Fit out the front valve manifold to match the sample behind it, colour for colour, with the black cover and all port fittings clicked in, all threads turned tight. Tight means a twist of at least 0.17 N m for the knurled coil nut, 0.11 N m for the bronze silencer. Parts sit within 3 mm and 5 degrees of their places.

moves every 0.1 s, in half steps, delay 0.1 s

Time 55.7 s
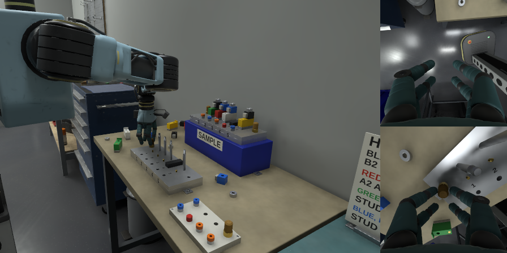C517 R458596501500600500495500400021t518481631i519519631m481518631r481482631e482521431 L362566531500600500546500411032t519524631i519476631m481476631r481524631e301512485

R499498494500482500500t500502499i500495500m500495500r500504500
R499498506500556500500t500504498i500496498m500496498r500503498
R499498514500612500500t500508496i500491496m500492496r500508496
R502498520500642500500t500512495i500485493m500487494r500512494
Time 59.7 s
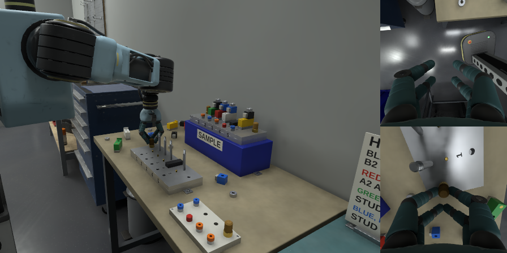C517 R462596506500600500401500489013t518485631i519515631m481505627r481493628e478523433 L362566531500600500546500411032t519524631i519476631m481476631r481524631e301512485

R516498494500602500500t501503499i500496498m500498499r500502499
Rt500499500i500501500m500501500r500499500
R498498498500490500500t500497500i500503500m500503500r500497500
R490498499500436500500t500497500m500503500r500497500
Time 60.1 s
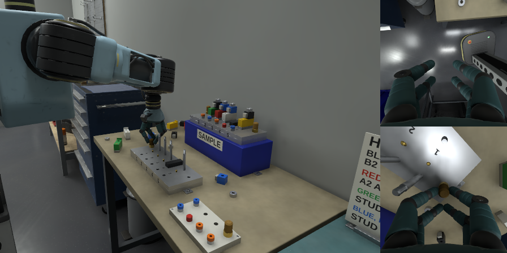C517 R464596506500600500405500532016t518484631i519517631m481507628r481492628e479523432 L362566531500600500546500411032t519524631i519476631m481476631r481524631e301512485

R484498500500402500500
R481498496500388500500m500505501r500496501
R481498494502384500500m500507502r500494502
R483498490502382500500m500508502r500493502
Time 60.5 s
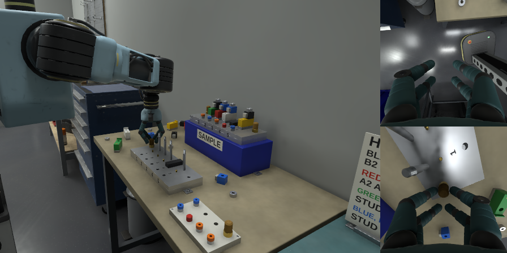C517 R461596506500600500405500470021t518482631i519519631m481512629r481488629e478523433 L362566531500600500546500411032t519524631i519476631m481476631r481524631e301512485

R485498487502382500500m500506502r500494502
R486498485500390500500
R491498487500422500500t500499500m500503501
R495500490500458500500
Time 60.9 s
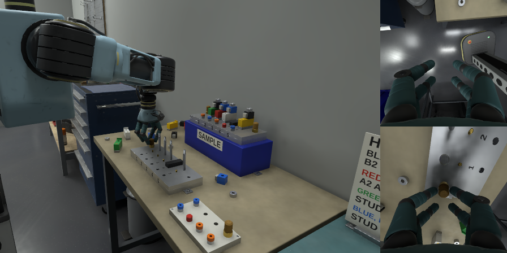C517 R459596504500600500440500420021t518481631i519519631m481518630r481482631e479522432 L362566531500600500546500411032t519524631i519476631m481476631r481524631e301512485

R497500494
Rr500499500
hold
hold
R500498498500504500500t500504500i500495500m500496500r500504500
